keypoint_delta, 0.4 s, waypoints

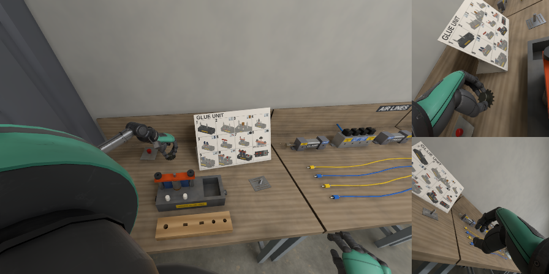R 344 483 119, 31 71 64, 12 -69 71, 19, tips 15 30 124, 24 64 125, 6 64 125, -10 40 66, -22 39 59. L -175 529 508, -1 100 0, -70 -1 -72, 18, tips 15 -28 124, 24 -61 125, 6 -61 125, -10 -43 56, -21 -42 51. Base. Head 34 40. Camera 667, 0 64 77, 100 0 0

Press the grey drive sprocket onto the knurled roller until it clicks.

R500500500500503497501497503r500500500l500500500 L530452420506500512494500481t501485496i499506498m500507497r500500500l500500500 B500500500 E496501
